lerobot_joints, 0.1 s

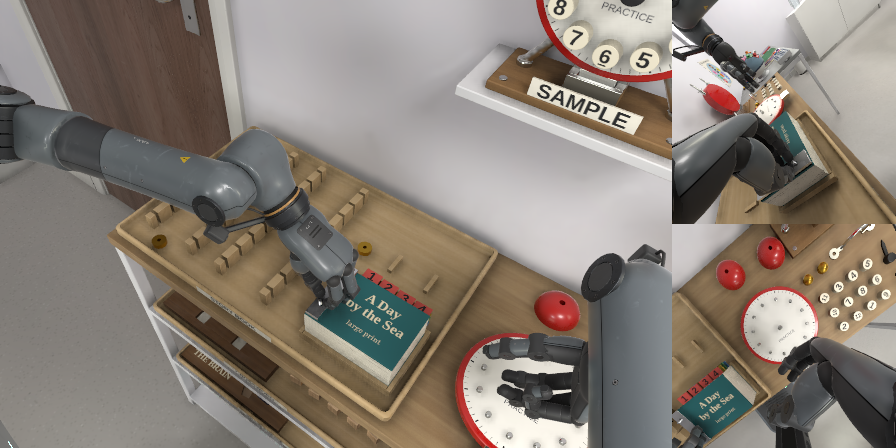R joints 38 74 -36 94 102 -90 95, 534 -314 168, -28 81 -52, 16 -50 -85, 45, tips 17 16 123, 26 78 125, 6 78 124, -13 40 66. L joints 49 40 -63 110 65 -52 -12, 500 -59 97, 8 -4 -100, -13 99 -5, 5, tips 16 -36 123, 24 -57 123, 6 -59 125, -14 -42 57. Torso joints 639. Base. Camera 193 -340 727, 50 43 -75, 67 -74 2
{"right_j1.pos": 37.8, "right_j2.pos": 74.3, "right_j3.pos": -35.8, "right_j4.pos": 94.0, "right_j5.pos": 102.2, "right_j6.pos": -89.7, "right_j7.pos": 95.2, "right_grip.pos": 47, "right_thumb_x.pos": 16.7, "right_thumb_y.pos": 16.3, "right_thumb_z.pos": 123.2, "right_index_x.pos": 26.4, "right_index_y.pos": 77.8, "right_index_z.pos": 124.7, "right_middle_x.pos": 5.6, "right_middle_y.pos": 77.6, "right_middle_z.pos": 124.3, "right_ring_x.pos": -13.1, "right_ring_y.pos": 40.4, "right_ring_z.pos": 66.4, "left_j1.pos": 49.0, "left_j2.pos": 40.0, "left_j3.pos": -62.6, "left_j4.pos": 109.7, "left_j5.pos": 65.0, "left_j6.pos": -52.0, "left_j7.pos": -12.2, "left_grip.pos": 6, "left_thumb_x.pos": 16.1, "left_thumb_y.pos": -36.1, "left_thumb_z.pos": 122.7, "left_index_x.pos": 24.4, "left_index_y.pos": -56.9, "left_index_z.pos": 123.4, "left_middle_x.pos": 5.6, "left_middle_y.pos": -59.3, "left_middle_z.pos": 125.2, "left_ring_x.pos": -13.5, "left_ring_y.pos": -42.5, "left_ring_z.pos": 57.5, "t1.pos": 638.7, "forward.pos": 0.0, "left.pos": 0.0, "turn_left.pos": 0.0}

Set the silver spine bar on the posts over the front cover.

{"right_j1.pos": 37.8, "right_j2.pos": 74.2, "right_j3.pos": -35.9, "right_j4.pos": 93.9, "right_j5.pos": 102.2, "right_j6.pos": -89.7, "right_j7.pos": 95.2, "right_grip.pos": 47, "right_thumb_x.pos": 16.8, "right_thumb_y.pos": 16.1, "right_thumb_z.pos": 123.2, "right_index_x.pos": 26.1, "right_index_y.pos": 77.9, "right_index_z.pos": 124.6, "right_middle_x.pos": 5.6, "right_middle_y.pos": 77.7, "right_middle_z.pos": 124.3, "right_ring_x.pos": -13.2, "right_ring_y.pos": 40.4, "right_ring_z.pos": 66.5, "left_j1.pos": 48.7, "left_j2.pos": 39.8, "left_j3.pos": -62.9, "left_j4.pos": 109.4, "left_j5.pos": 64.6, "left_j6.pos": -51.7, "left_j7.pos": -12.3, "left_grip.pos": 0, "left_thumb_x.pos": 18.1, "left_thumb_y.pos": -44.1, "left_thumb_z.pos": 119.7, "left_index_x.pos": 24.4, "left_index_y.pos": -56.9, "left_index_z.pos": 122.4, "left_middle_x.pos": 5.6, "left_middle_y.pos": -55.3, "left_middle_z.pos": 122.2, "left_ring_x.pos": -13.5, "left_ring_y.pos": -42.5, "left_ring_z.pos": 58.5, "t1.pos": 638.7, "forward.pos": 0.2, "left.pos": 0.0, "turn_left.pos": 0.0}
